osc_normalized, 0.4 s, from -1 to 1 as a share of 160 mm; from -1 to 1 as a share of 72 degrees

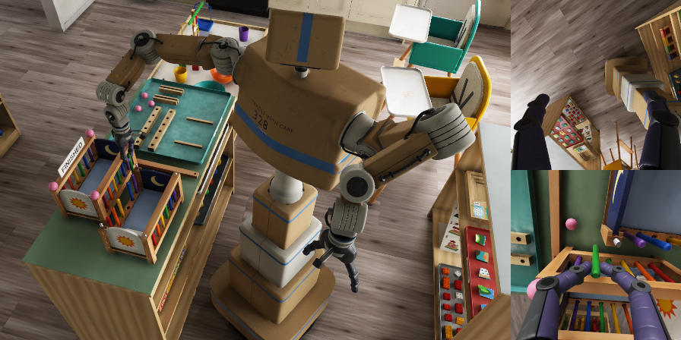R 319 -523 183, 0 0 -100, 84 55 1, 7, tips 0 -12 146, 0 11 146. L 324 373 455, 0 0 -100, 0 -100 0, 126, tips 0 75 146, 0 -74 147. Base. Camera 861 561 1439, -50 -42 -76, -67 74 4

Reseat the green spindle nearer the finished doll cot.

[0.417, 0.220, 0.018, 0.000, 0.004, 0.293, 1.00, 0.000, 0.000, 0.000, 0.000, 0.000, 0.000, 0.002, 0.001, -0.001, 0.000, 0.000, 0.000, -1.00, 0.000, 0.000, 0.000, 0.000, 0.000, 0.000, 0.000, 0.000, 0.000]
